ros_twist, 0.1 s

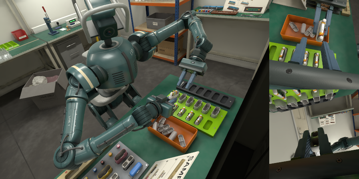R 393 9 139, 1 94 -35, -100 0 -1, 17. L 409 79 180, 1 -82 -57, -100 1 -2, 31. Base. Camera 667 -430 643, -59 50 -63, 73 67 -15

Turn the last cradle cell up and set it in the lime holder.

right_twist: {linear: {x: 0.000, y: 0.000, z: 0.000}, angular: {x: 0.00, y: 0.00, z: 0.00}}
right_gripper: {position: 0.000}
left_twist: {linear: {x: -0.046, y: -0.031, z: 0.030}, angular: {x: -0.11, y: -0.01, z: 0.02}}
left_gripper: {position: 0.031}
cmd_vel: {linear: {x: 0.000, y: 0.000}, angular: {z: 0.00}}
